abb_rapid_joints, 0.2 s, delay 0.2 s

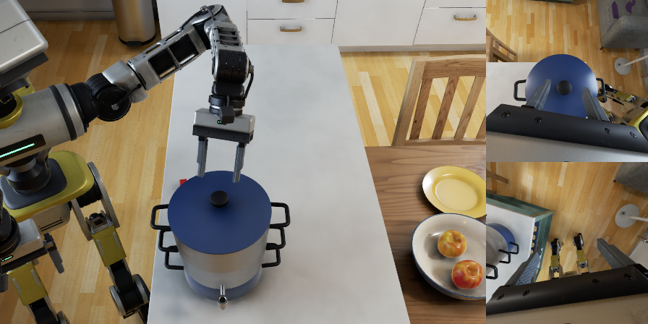R joints 116 27 -89 98 -66 98 -107, 397 -73 296, 0 0 -100, 0 -100 0, 110. L joints 12 106 12 113 125 -74 -18, 387 324 335, 39 -38 -84, -70 -72 0, 60. Torso joints 402. Base. Camera 976 14 1083, -58 36 -73, 53 85 0
T_ROB_R: MoveAbsJ [115.6,27.0,-89.4,98.2,-65.5,98.4,-106.7], vmax, fine, tool0;
T_ROB_R: g_MoveTo 110.0;
T_ROB_L: MoveAbsJ [12.4,106.4,11.9,112.5,125.2,-74.3,-18.4], vmax, fine, tool0;
T_ROB_L: g_MoveTo 60.4;
Set_torso [401.8];
Set_base [0.0,0.0,0.0];

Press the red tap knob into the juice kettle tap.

T_ROB_L: MoveAbsJ [12.1,106.9,12.6,112.0,125.9,-74.5,-18.5], vmax, fine, tool0;
Set_base [0.0,0.0,0.1];
